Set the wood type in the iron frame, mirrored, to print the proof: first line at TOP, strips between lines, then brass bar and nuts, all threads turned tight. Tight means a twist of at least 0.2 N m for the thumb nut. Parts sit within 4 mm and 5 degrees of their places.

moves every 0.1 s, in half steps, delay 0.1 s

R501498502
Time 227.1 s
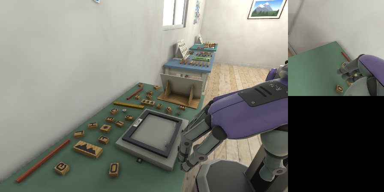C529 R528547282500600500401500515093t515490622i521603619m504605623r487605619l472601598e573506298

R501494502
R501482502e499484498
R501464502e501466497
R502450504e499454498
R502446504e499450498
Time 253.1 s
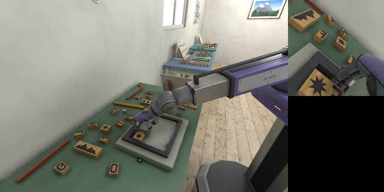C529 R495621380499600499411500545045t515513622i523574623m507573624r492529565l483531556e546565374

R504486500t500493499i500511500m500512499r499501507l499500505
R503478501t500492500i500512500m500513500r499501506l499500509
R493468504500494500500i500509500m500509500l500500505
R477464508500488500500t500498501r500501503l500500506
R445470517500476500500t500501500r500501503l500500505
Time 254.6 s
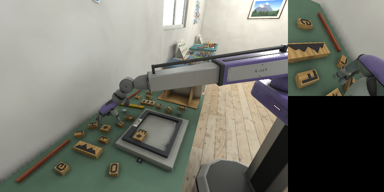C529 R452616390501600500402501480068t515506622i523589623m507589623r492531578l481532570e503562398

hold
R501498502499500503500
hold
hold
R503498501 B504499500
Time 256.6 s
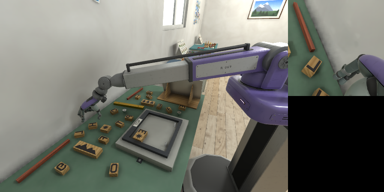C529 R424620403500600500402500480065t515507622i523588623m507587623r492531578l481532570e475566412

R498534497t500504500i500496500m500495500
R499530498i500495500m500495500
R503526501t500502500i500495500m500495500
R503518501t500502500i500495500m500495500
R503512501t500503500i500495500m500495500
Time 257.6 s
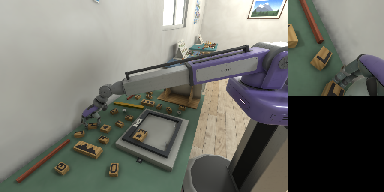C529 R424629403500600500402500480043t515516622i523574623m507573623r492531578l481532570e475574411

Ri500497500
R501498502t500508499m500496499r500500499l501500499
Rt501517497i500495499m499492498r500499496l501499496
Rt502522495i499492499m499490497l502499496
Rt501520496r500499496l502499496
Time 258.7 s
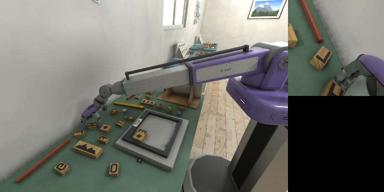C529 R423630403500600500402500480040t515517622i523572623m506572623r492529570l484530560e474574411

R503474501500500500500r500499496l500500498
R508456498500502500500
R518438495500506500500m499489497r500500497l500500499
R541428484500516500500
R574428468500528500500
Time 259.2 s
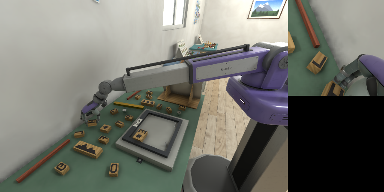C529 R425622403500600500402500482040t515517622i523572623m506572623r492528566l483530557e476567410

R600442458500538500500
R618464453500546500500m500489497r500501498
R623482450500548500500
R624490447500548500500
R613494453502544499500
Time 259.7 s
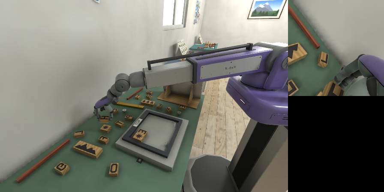C529 R453610391499600500402499520040t515517622i523572623m506572623r492529565l483531556e509556389

R596498463502538499500
R571502472501528497500
R551506481499520498500
R531508490499512498500
R514504497
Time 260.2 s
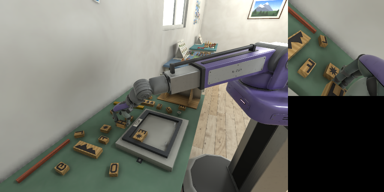C529 R472610382499600500411499545040t515517622i523572623m506572623r492529565l483531556e524556378

hold
hold
hold
B491496500
B477490500
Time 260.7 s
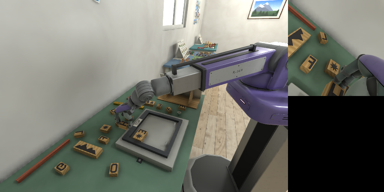C529 R474611382500600500411500546040t515517622i523572623m506572623r492529565l483531556e525556379

B463485500
B456482500
B456482500
B463485500
B476490499
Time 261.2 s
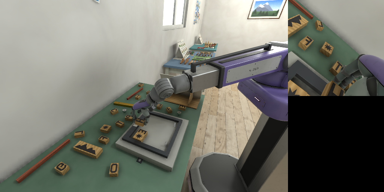C529 R497610388500600500411500546040t515517622i523572623m506572623r492529565l483531556e547556384

hold
hold
hold
hold
hold
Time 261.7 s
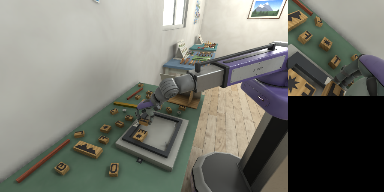C529 R499611389500600500411500546040t515517622i523572623m506572623r492529565l483531556e549556385

hold
hold
R503530496501500502500
R505558493503500505500
R504556495
R503534498
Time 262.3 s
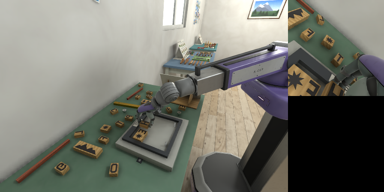C529 R499617388499600501411498546040t515517622i523572623m506572623r492529565l483531556e550562384

R501516497
R498506497
R498502497
hold
R503500501
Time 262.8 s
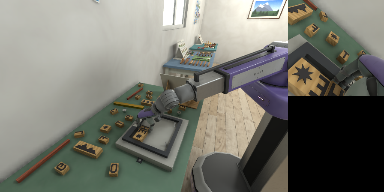C529 R498622387498600501411497546040t515517622i523572623m506572623r492529565l483531556e550566382

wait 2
Rt501515497i499492499m500491497
R503496501t500505499i500497499m500497499
R501496502t500499500i500501500m500501500r500499500
Rr500500499
R501498502i500501500m500501500r500500499
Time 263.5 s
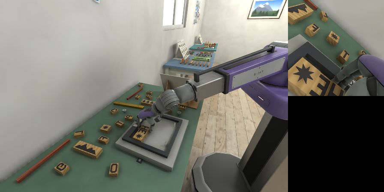C529 R499622386498600501411498546043t515515622i523573623m506573623r493529565l483531557e550566382

R503498501t500499500i500501500m500501500r500501500
R504498500t500497500i500503500m500503500
R504496500t500493500i500508500m500508500r500500503l500500503
R504488500t500496500m500508500r499501507l499500508
R504476500t500499500l499500506
R499464494500496500500t500503500l499502507
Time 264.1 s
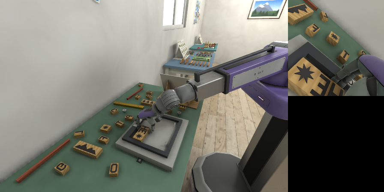C529 R499621386498600501411497546056t515510622i523581623m506581623r492529570l483530561e550564382

R490456483500494500500r499501503l500501506
R470462455500486500500r500501503l500501506
R451476429499478498500r500501503
R438490409497472499500r500501503
R437496403497470499500l500501502
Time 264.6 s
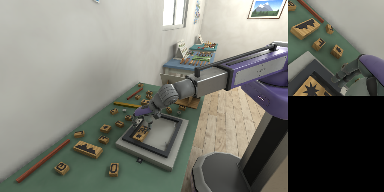C529 R492613375499600501406498535055t515512622i523582623m506582623r492531576l482531569e542559373

R435496399498470501500l500501502
R433496400498470501500
R434498402497470499500
R438500406499472498500
R450504423498476501500
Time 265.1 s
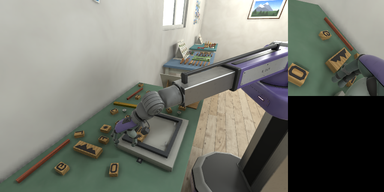C529 R475613348500600500400500510054t515513622i523582623m506582623r491532578l482532570e525559357

R461508439498480501500
R477516463498488501500
R487520480498494501500
hold
R500502500
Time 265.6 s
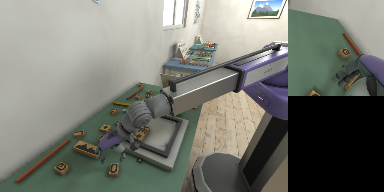C529 R467616336500600500400500497054t515513622i523582623m506582623r491532578l482532570e518562351

hold
hold
R501516502t500504500i500496500m500496499
R503532501t500505500i500494500m500494499
R503538501
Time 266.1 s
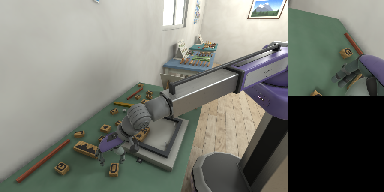C529 R467620336500600500400500497049t515515622i523579623m506579623r491532578l482532570e518565351

R503534501i500495500m500495500
R501530502i500495500m500496500
R501524502t500501500m500496500
R501518502t500502500i500496500m500496500
R504512503t500504500i500496500m500496500
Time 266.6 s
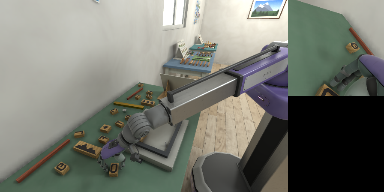C529 R467628336500600500400500497040t515518622i523572623m506573623r491532578l482532570e517571350

R504506503t500505500i500496500m500496500
Rt500505500i500495500m500496500
R501498502t500505500i500495500m500496500
Rt500505500i500495500m500496500
Rt500500499i501500500m500496500
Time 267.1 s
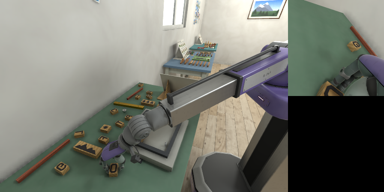C529 R467629336500600500400500497029t515523623i524566623m506567623r491532578l482532570e518573351

Rt500504499i500497500m500499500
Rt501512497i499494499m500497499r500499498l501500498
Rt502519495i498490498m500494497r500499496l502499496
Rt502521494i498489498m500492497
R503498501i499488497m499491496r500499496l502499496
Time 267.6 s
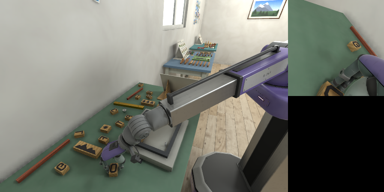C529 R467629337500600500400500497026t515525622i523565623m507566623r492531575l483531567e518573351

Rm499491497r500499496l502499496
R503496501r500499496
Rr500499496l501499496
Rr500499496l500500496
hold
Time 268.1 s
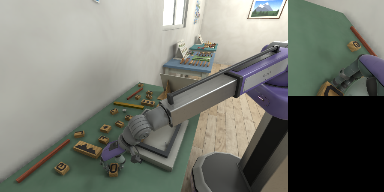C529 R467629336500600500400500497026t515524622i524565623m506566622r492530571l484530562e518573351

R501490502r500499496l500500498
R501478502r500499496l500500498
R505460504500498500500
R509444511500494500500t503520494r500500496l500501499
R520434532499484498500
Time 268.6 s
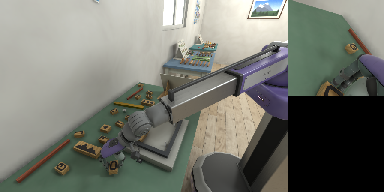C529 R467622337500600500400500495026t515524622i524565623m506566622r492528566l483530557e518567352

R535432558499472498500
R552444581500462500500
R562462598500454500500
R566482605500450500500
R566492610499448498500
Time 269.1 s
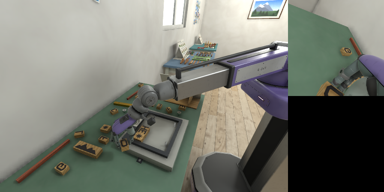C529 R480611358500600500407500462026t515524622i524565623m506566622r492529565l483531557e529557378

R567498607499448498500
R567500607499448498500
R567500607499448498500
R564500606499448498500
R559504598499452498500
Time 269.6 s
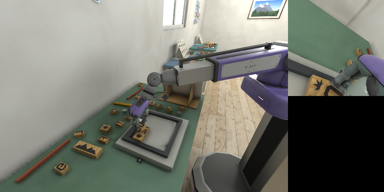C529 R496611385500600500434500425026t515524622i524565623m506566622r492529565l483531557e537556409

R549506580499462498500
R537508557499472498500
R524512539501482497500
R514512522501488497500
R507506512
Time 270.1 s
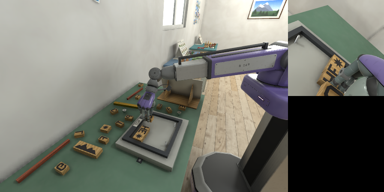C529 R505613398500600499453499412026t515524622i524565623m506566622r492529565l483531557e539559423

hold
hold
hold
R502516495503504501500
R501532490503508501500
R502538492
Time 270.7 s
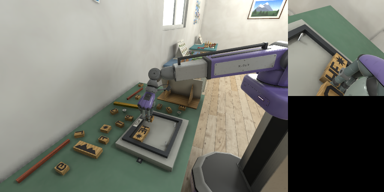C529 R505615398500600500453500412026t515524622i524565623m506566622r492529565l483531557e539560423

R502530499
R503518501
R503508501
hold
R501498502
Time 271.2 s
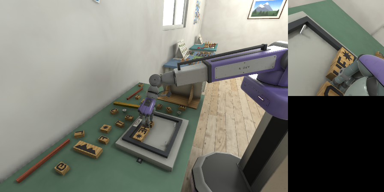C529 R505622397500600501451501413026t515524622i524565623m506565622r492529565l483531557e540566421

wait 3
Rt502510498i499494499m500496499
R501496502t500499500i500499500m500499500r500500501
Ri500501500m500501500r499500500
R504496503r500500499
R505498504t500500499i500501500m500501500r500500499
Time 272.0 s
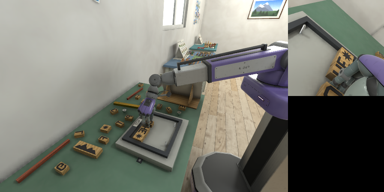C529 R505621397500600501451501413030t515522622i525566623m506567623r492529565l483531557e540565421

R504498507i500501500m500502500
R505498509t500496500i500505500m500505500r500500501
R507496508t500493500i500511500m500509500r500500503l499501504
R506488506t500491500i499513500m500512500r499502509l500500508
R504476507i499510500m500510500l500501510
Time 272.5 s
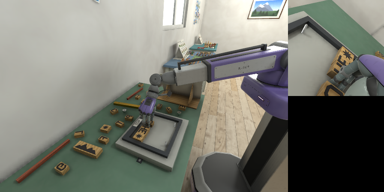C529 R506621399500600500451501413045t515516622i524576623m506576623r492529569l482531560e540565422

R501456506t500497500l500500506
R500440509500502500500r500501503
R498434533500510500500r500501503l500501502
R496440566500522500500l500501502
R493464602500532500500r500500502l500501504
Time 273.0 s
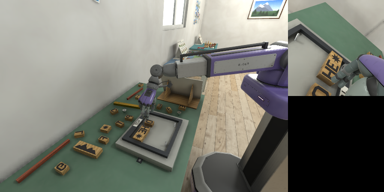C529 R505607406500600501444501417053t515513622i524581623m506582623r491531577l482532567e542553428

R489488625500540500500r500500501
R488502635500544500500
R487506638501544502500
R487506638501544502500
R489506637503544501500
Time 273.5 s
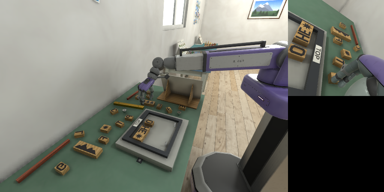C529 R502606436500600500420500440053t515513622i524581623m506582623r491531578l482532570e545552446

R489506637502544499500
R487506638503544501500
R487508638503544501500
R488506635501544502500
R487506638501544502500
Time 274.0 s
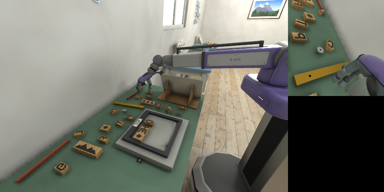C529 R498608475500600499402500479053t515513622i524581623m506582623r491531578l482532570e547555473

R486506636503544501500
R487506638503546501500
R486506636503544501500
R487506638503544501500
R486506636503544501500
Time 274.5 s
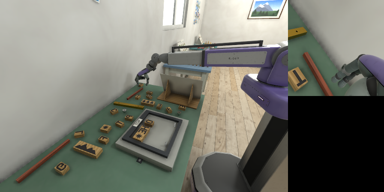C529 R495610506500600499401500514053t515513622i524581623m506582623r491531578l482532570e544556491

R486506636503546501500
R486508631503544501500
R488512614503538501500
R492516589503528501500
R495518560503520501500
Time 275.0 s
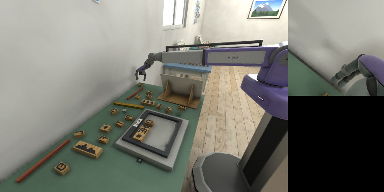C529 R491613541500600499414500550053t515513622i524581623m506582623r491531578l482532570e537559515

R498520538503512501500
R500512516502506499500
hold
hold
R501500497
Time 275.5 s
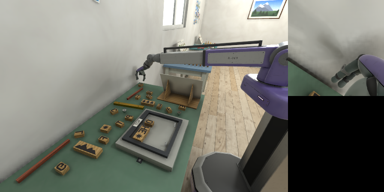C529 R491616546500600500417500555053t515513622i524581623m506582623r491531578l482532570e535562518

hold
hold
hold
R501498497
hold
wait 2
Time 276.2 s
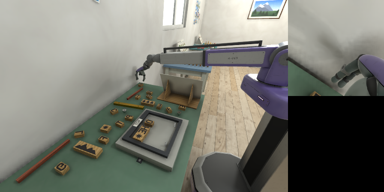C529 R491616546500600500417500555053t515513622i524581623m506582623r491531578l482532570e535562517

R502514499t500503500m500497500
R502532499t500504500i500499500m500495500
R501538502t500504500m500495500
R501534502501500502500t500503500m500495500
R502530499i500499500m500495500
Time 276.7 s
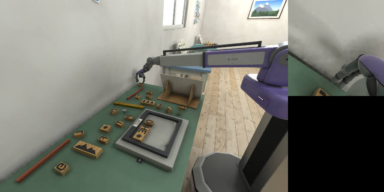C529 R491624546500600500417500555046t515517622i524580623m506576623r491531578l482532570e535569518

R502526499m500495500
R502516499t500502500m500495500
R502512499t500502500i500499500m500495500
R502506499t500503500m500495500
R502502499t500504500m500495500
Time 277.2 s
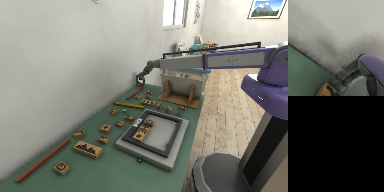C529 R491629546500600500417500555039t516520622i524579623m506568623r491531578l482532570e535573518

R502500499t499504500i500504500m500495500
Rt499504500m500495500
Rt500501500i500504500m500497500
Rt501506499i500499500m500497499r500500499
Rt501513497i500494500m500494497r500499496l501499497
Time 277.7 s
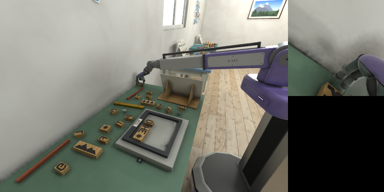C529 R491629546500600500417500555037t515522622i524583623m506565623r491531578l482532570e535573518

Rt502519495i499491500m500491496
Rt501516495r500499496l502499496
Rt500513496i500496499r500499496l502500496
Rt498510498i500497499m499488497r500499496l502500496
Rt497506499i501500500m499489498r500499496l501499496
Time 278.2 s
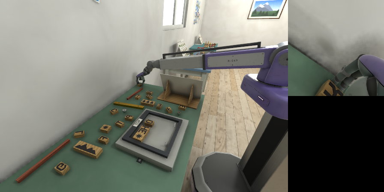C529 R491629546500600500417500555028t517527621i523574623m507566624r492530573l484531564e535573518

Rt497504499i500502500m500491498r500499496l500499496
Rt498504499i500504500r500499496l500500498
Rt498505499i500502500m500491497r500500497l500501501
Rt499512497i500498500m499488496
Rt500519494i500494499m499486494r500500497l500500501
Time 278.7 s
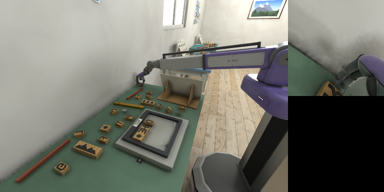C529 R491629546500600500417500555031t516524622i523576623m507564624r492529569l483531561e535573518

Rt500520494i500494499m499486494r500500496l501500498
Ri500495499m499485494l501500497
Rr500500496
Rr500500496
hold
hold
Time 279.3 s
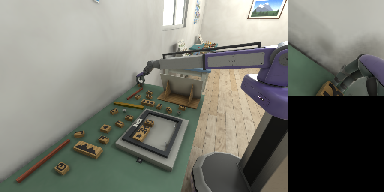C529 R491629546500600500417500555026t516526622i523569622m506565624r492529565l483531557e535573518

R502484499
R501466497
R502444487498496501500m499483493l500500499
R502428474498490501500
R501428440500476500500
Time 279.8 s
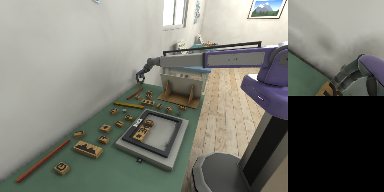C529 R491621544499600500416500554026t516527622i523569622m506565624r492529564l483531557e535568517

R501436403500462500500
R503460377500452500500t498517495l501500501
R504482367500450500500
R506494366498450501500
R506498364498450501500
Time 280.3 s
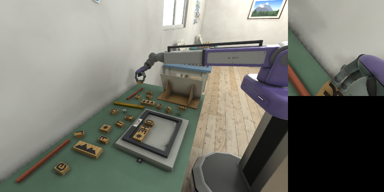C529 R491610514499600501401499516026t516527622i523570622m505565624r492529564l483531556e540557498

R511498363498450501500
R513498362497452499500m500482492
R515498366497452499500
R516498365498452501500
R519498366498454501500
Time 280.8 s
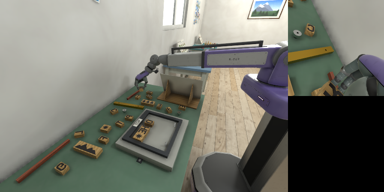C529 R494610479499600501404499473026t516527622i523570622m505565624r492529564l483531556e542557478

R523498364497454499500
R526500366497454499500
R528500365497454499500t497517495
R530500369499456498500
R533500367499456498500
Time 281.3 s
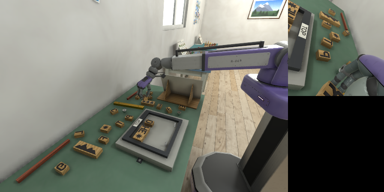C529 R501610444499600500422499438026t516526622i523569622m505565624r492529564l483531556e544556456

R535500370497456499500
R537500374497456499500
R535504391497462499500
R530508414497470499500
R521510440498478501500
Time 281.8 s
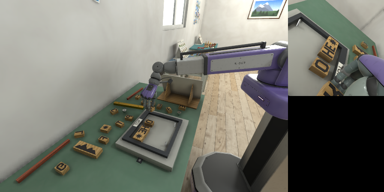C529 R509611415499600500447499415026t515526622i523569622m505565624r492529564l483531556e545557436

R515512462500486500500
R508508482499492498500
R504502495
hold
hold
